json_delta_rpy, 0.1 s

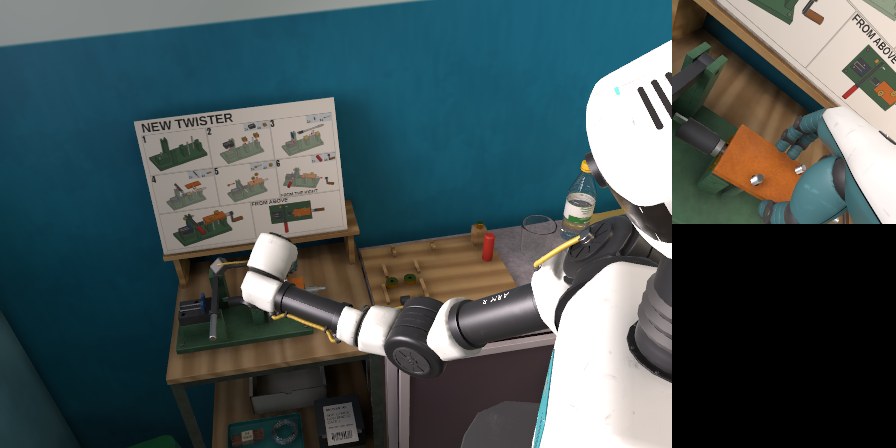R 611 -413 97, 4 -8 -100, 49 -87 9, 50, tips 15 14 124, 23 79 126, 6 79 125, -10 43 56, -22 42 51. Base. Camera 101 347 911, 34 -73 -59, -92 -38 -7

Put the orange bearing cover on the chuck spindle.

{"arm": {"position": {"x": 0.2, "y": -0.4, "z": -2.1}, "grip": 0.37}}
